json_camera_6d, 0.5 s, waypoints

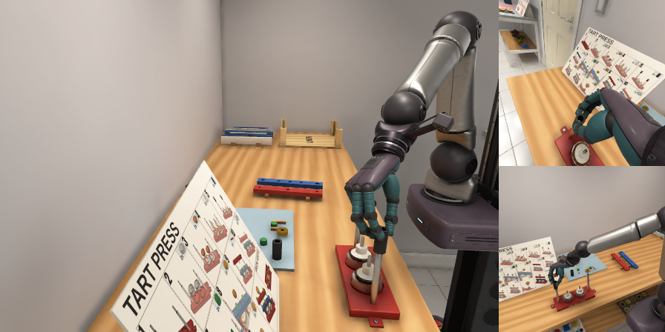R 232 112 656, 14 99 -2, -89 12 -45, 14, tips 15 32 124, 23 61 125, 6 62 124, -10 43 56, -22 42 51. Base. Camera 488, 0 -95 -32
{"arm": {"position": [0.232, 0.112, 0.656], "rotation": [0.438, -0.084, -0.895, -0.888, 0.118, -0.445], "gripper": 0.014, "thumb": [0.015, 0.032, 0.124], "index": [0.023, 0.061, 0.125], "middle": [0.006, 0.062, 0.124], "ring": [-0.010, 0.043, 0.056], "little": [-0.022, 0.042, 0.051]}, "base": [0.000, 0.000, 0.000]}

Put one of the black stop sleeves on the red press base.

{"arm": {"position": [0.232, 0.152, 0.670], "rotation": [0.437, -0.084, -0.895, -0.888, 0.118, -0.445], "gripper": 0.000, "thumb": [0.015, 0.042, 0.121], "index": [0.023, 0.057, 0.124], "middle": [0.006, 0.057, 0.123], "ring": [-0.011, 0.042, 0.056], "little": [-0.021, 0.042, 0.051]}, "base": [0.000, 0.000, 0.000]}
